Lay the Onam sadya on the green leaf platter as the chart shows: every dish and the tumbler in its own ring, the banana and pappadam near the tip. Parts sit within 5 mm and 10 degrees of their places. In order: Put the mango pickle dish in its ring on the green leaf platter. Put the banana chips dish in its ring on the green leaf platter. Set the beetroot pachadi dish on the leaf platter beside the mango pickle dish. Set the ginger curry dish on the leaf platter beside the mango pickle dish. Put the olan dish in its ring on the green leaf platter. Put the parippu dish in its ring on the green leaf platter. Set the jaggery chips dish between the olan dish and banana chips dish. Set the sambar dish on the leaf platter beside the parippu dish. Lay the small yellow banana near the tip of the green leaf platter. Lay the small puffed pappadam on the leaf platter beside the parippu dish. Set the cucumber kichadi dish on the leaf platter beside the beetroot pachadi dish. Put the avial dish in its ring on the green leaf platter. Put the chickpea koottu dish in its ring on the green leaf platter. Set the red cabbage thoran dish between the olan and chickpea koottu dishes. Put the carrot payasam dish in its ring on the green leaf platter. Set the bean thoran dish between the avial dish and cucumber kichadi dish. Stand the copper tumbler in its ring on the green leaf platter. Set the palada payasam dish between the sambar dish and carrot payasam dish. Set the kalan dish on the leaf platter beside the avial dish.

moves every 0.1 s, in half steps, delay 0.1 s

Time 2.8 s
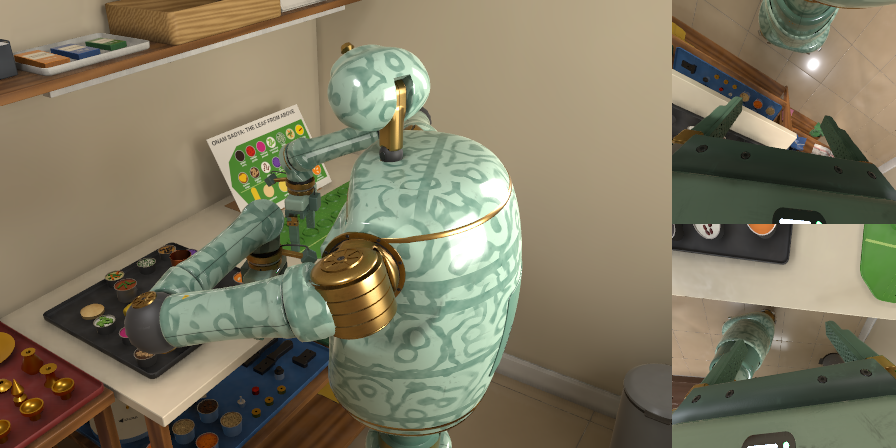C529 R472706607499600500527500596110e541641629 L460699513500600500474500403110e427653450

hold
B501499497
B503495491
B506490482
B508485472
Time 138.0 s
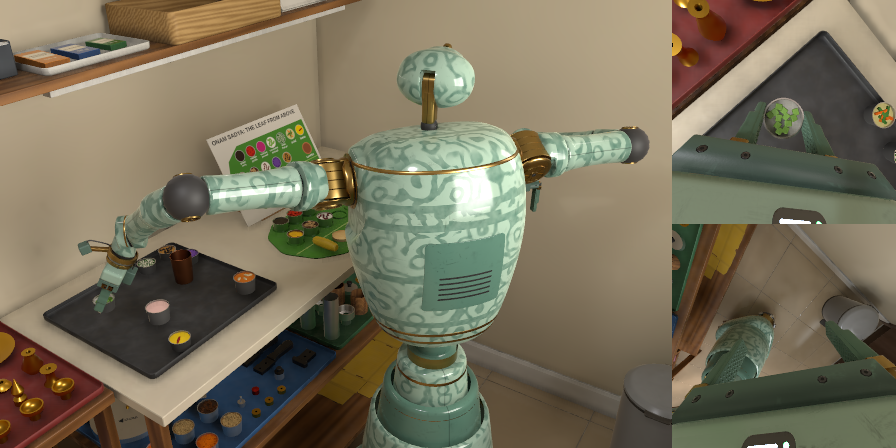C529 R624732683500600500597500525110e678662637 L352729579451587500500500600049e424642537

L571496541501516499500
L583500552501520499500
L589500560500522500500
L587500568500522500500e499504501
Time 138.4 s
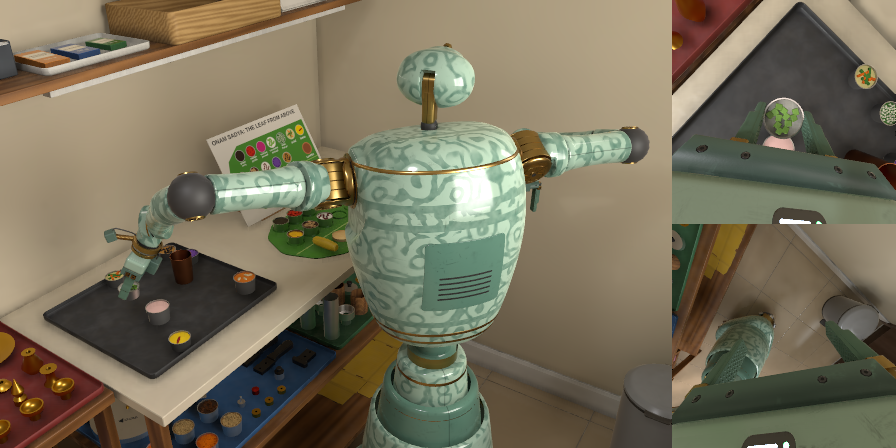C529 R624732683500600500597500525110e678662637 L368728589451587506513500599049e426640534

L586500575501524499500e492512509
L583500575501524499500e486512515
L582500576501524499500e480516528
L577500579501524499500e476522532
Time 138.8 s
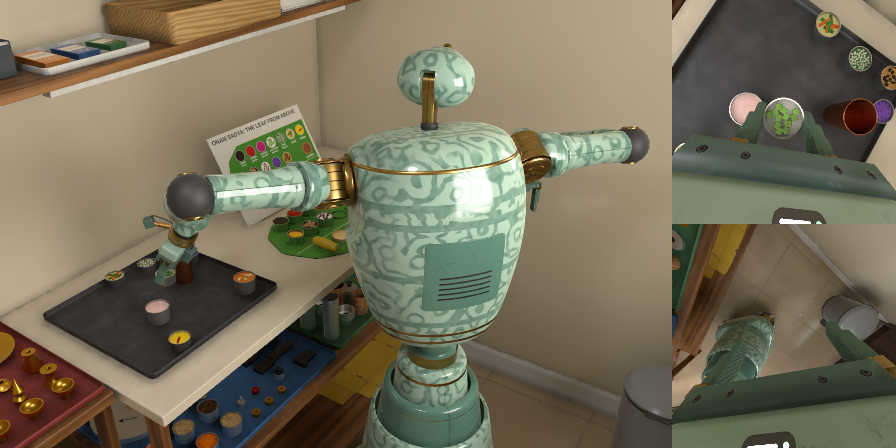C529 R624732683500600500597500525110e678662637 L387728605453587515531500595049e423643538

L575500584500524500500
L572500584500524500500
L572500584501524499500
L570500587501524499500
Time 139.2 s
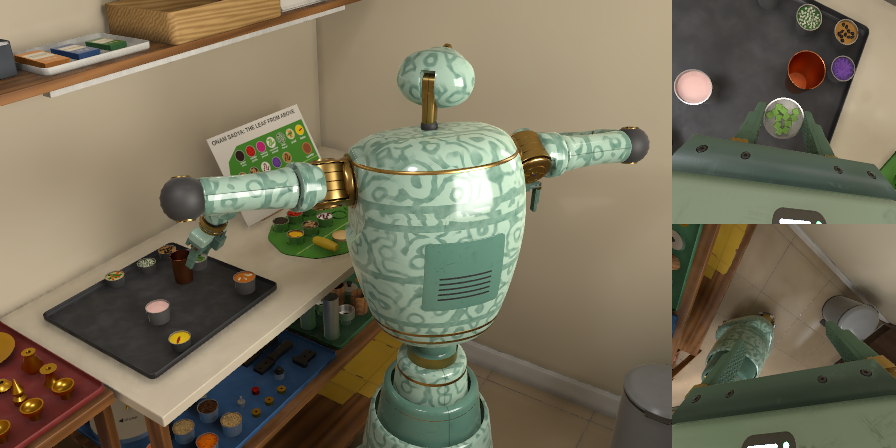C529 R624732683500600500597500525110e678662637 L403728624457587523548500588049e416650549

L568498588500524500500
L566498588500524500500
L566498591500526500500
L564500592500524500500
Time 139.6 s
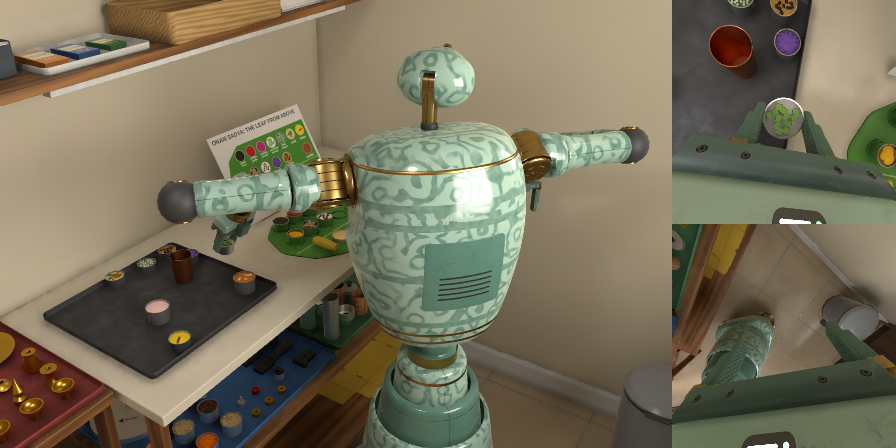C529 R624732683500600500597500525110e678662637 L418728644462588530563500577049e411660566

L563500591501524499500
L563498594503524500500e502536592
L560498594501524501500
L559498595501524501500
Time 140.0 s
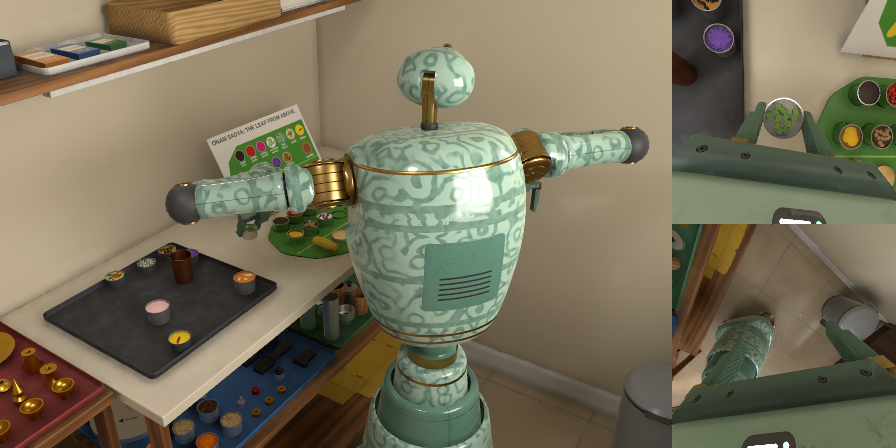C529 R624732683500600500597500525110e678662637 L432728665469587537576500565049e411669587

L557500594501524499500
L559498595501524499500
L556498596501524499500
L554498594503524500500
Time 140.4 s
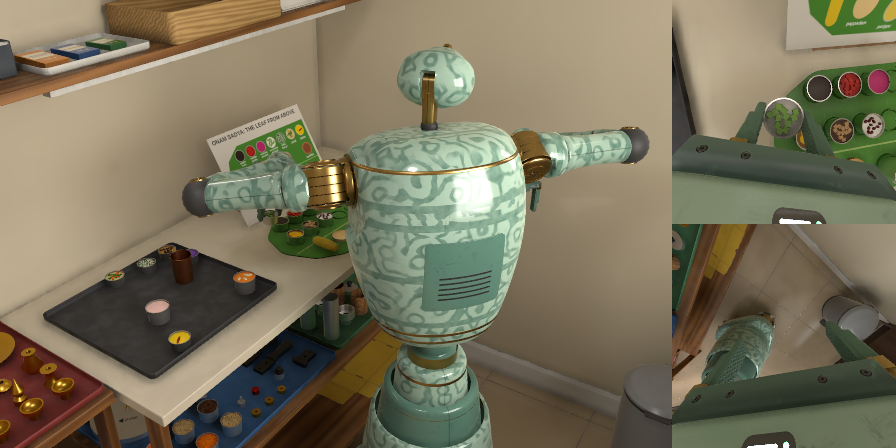C529 R624732683500600500597500525110e678662637 L446728689477588542588500548049e417675607

L556498596503524500500
L556500596500524500500
L556500596501524499500
L556498596503524500500
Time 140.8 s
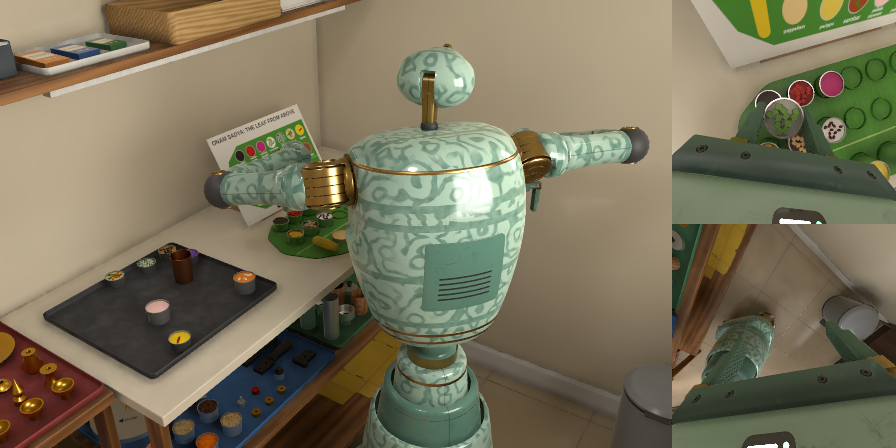C529 R624732684500600500597500525110e678662637 L459728710485588545595500531049e428678624

L554498594503524500500
L551498592503524500500
L550498587503522500500
L544500579503520500500
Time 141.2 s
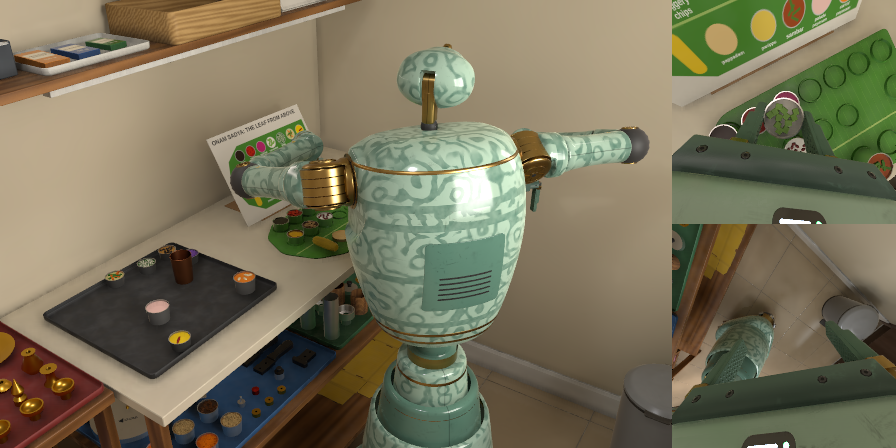C529 R624732683500600500597500525110e678662637 L470728728493588547599500515049e444678639

L536508564503516500500
L526516549503512500500
L512522528
L503522511501502499500
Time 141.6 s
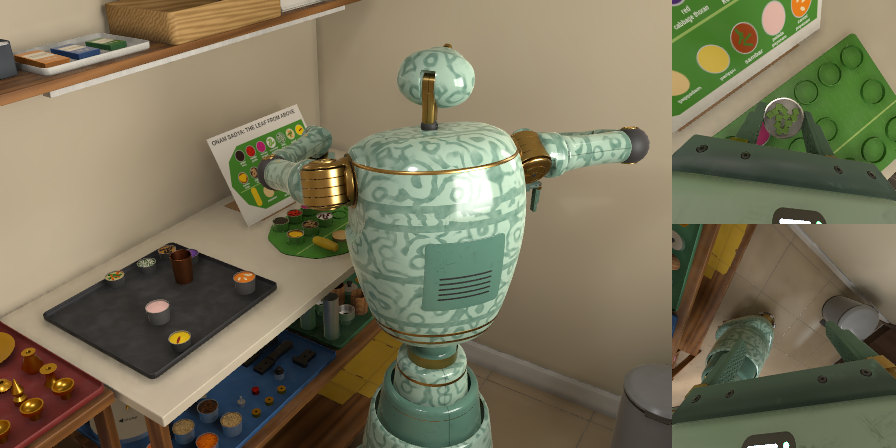C529 R624732684500600500597500525110e678662637 L477731742498588548600500504049e456679647

L499514501
hold
hold
hold
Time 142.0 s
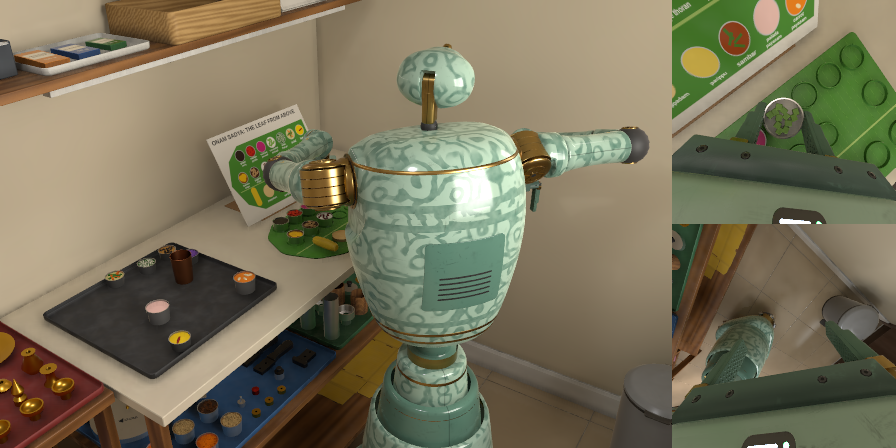C529 R624732683500600500597500525110e678662637 L478733742499587549600500503049e457680647

hold
L499512501
L500528503
L501542501
L500548500
